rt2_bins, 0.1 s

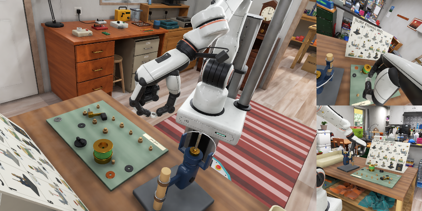R 539 -94 161, 9 7 -99, 67 -75 1, 6, tips 24 46 155, 25 84 157, 9 64 89, -15 61 80, -32 59 72. Base. Camera 1015 96 520, -79 -30 -53, -43 89 15

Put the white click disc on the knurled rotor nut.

0 135 143 137 128 128 119 255 128 128 128 128 128 128 128 128 128 128 128 128 128 128 128 128 128 128
